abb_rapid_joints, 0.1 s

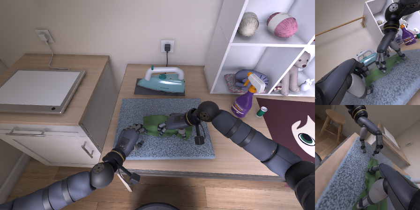R joints 33 35 -51 105 63 -63 -32, 456 -68 776, 5 0 -100, 21 98 1, 93, tips 15 -7 125, 24 101 126, 6 101 125, -10 40 66, -21 39 59. L joints 6 44 -58 122 -44 -37 87, 431 61 800, 51 -38 -77, -75 23 -61, 29, tips 15 -25 124, 21 -69 125, 4 -69 125, -13 -70 121, -28 -72 109. Torso joints 671. Base. Head 0 50. Camera 127 0 1378, 64 0 -77, 0 -100 0
T_ROB_R: MoveAbsJ [32.6,35.1,-51.4,104.6,63.0,-63.1,-31.5], vmax, fine, tool0;
T_ROB_R: g_MoveTo 93.2;
T_ROB_R: Set_thumb [14.5,-6.8,124.5];
T_ROB_R: Set_index [23.5,101.4,125.8];
T_ROB_R: Set_middle [6.4,101.3,125.5];
T_ROB_R: Set_ring [-9.7,40.0,65.7];
T_ROB_R: Set_little [-20.9,39.1,59.2];
T_ROB_L: MoveAbsJ [6.3,43.8,-58.2,121.6,-44.3,-36.5,87.2], vmax, fine, tool0;
T_ROB_L: g_MoveTo 29.4;
T_ROB_L: Set_thumb [15.2,-24.9,123.9];
T_ROB_L: Set_index [21.1,-69.3,125.1];
T_ROB_L: Set_middle [4.1,-69.3,125.2];
T_ROB_L: Set_ring [-12.8,-69.6,121.1];
T_ROB_L: Set_little [-27.7,-71.9,109.4];
Set_torso [670.6];
Set_base [0.0,0.0,0.0];
Set_head [0.0,50.1];

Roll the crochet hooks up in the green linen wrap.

T_ROB_R: MoveAbsJ [32.7,34.8,-51.5,104.0,63.0,-63.1,-31.7], vmax, fine, tool0;
T_ROB_R: g_MoveTo 62.6;
T_ROB_R: Set_thumb [15.5,15.2,127.5];
T_ROB_R: Set_index [23.5,92.4,127.8];
T_ROB_R: Set_middle [6.4,91.3,125.5];
T_ROB_R: Set_ring [-9.5,40.0,63.1];
T_ROB_R: Set_little [-20.9,39.1,56.6];
T_ROB_L: MoveAbsJ [6.4,43.8,-58.2,121.5,-44.1,-36.5,87.1], vmax, fine, tool0;
T_ROB_L: Set_thumb [15.3,-24.6,124.0];
T_ROB_L: Set_index [21.0,-69.6,125.2];
T_ROB_L: Set_middle [4.1,-69.3,124.8];
T_ROB_L: Set_ring [-12.8,-69.6,121.2];
T_ROB_L: Set_little [-27.6,-71.6,109.4];
Set_base [-0.1,0.0,0.0];
Set_head [0.0,50.0];
